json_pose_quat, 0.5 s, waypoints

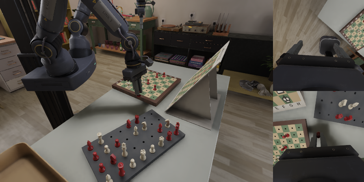R 484 -320 104, 14 -11 -98, -60 -80 0, 11. L 504 309 289, 0 0 -100, 0 -100 0, 110. Base. Camera 492 -877 468, -3 84 -55, 100 2 -2
{"right": {"position": [0.484, -0.320, 0.104], "rotation": [0.029, 0.946, -0.313, 0.083], "gripper": 0.011}, "left": {"position": [0.504, 0.309, 0.289], "rotation": [0.000, -1.000, 0.000, 0.001], "gripper": 0.110}, "base": [0.000, 0.000, 0.000]}

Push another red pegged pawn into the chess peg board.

{"right": {"position": [0.504, -0.222, 0.082], "rotation": [0.027, 0.946, -0.313, 0.083], "gripper": 0.000}, "base": [0.000, 0.000, 0.001]}
